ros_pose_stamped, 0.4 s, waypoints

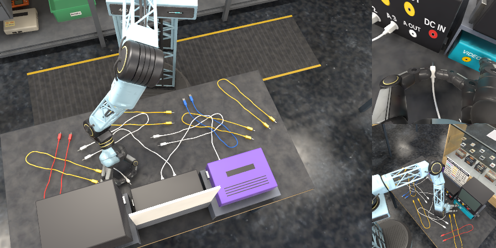R 765 -41 20, 66 42 -63, 62 -77 14, 6, tips 0 -18 158, 30 110 168, 0 12 159, -30 114 166. Base. Camera 1095 138 1374, -41 5 -91, 0 100 6
pose: {position: {x: 0.7647, y: -0.0415, z: 0.0203}, orientation: {x: -0.840, y: -0.329, z: -0.425, w: 0.082}}
gripper: {position: 0.0061}
thumb: {thumb_x: 0.0000, thumb_y: -0.0178, thumb_z: 0.1576}
index: {index_x: 0.0303, index_y: 0.1103, index_z: 0.1683}
middle: {middle_x: 0.0000, middle_y: 0.0116, middle_z: 0.1588}
ring: {ring_x: -0.0303, ring_y: 0.1137, ring_z: 0.1662}
base: {forward: 0.0000, left: 0.0000, turn_left: 0.000}

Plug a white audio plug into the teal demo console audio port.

pose: {position: {x: 0.7660, y: -0.0416, z: 0.0491}, orientation: {x: -0.839, y: -0.329, z: -0.425, w: 0.084}}
gripper: {position: 0.0000}
thumb: {thumb_x: 0.0000, thumb_y: 0.0022, thumb_z: 0.1446}
index: {index_x: 0.0303, index_y: 0.0973, index_z: 0.1752}
middle: {middle_x: 0.0000, middle_y: -0.0174, middle_z: 0.1389}
ring: {ring_x: -0.0303, ring_y: 0.1085, ring_z: 0.1700}
base: {forward: -0.0001, left: 0.0000, turn_left: 0.000}
